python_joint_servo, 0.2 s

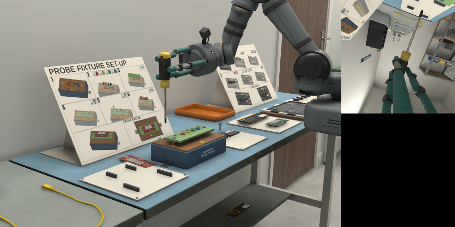R joints -55 40 28 131 77 96 -69, 441 496 269, 7 100 -7, -51 -3 -86, 44. Torso joints 664. Base. Camera -336 1474 429, 59 -77 -23, -79 -61 1
arm.servo_j([-0.961, 0.699, 0.497, 2.293, 1.351, 1.667, -1.210])
arm.gripper.move(0.044)
torso.move(0.664)
base.move(0.000, 0.000, 0.000)

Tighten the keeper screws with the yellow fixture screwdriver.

arm.servo_j([-1.098, 0.863, 0.502, 2.285, 1.337, 1.671, -1.207])
arm.gripper.move(0.035)
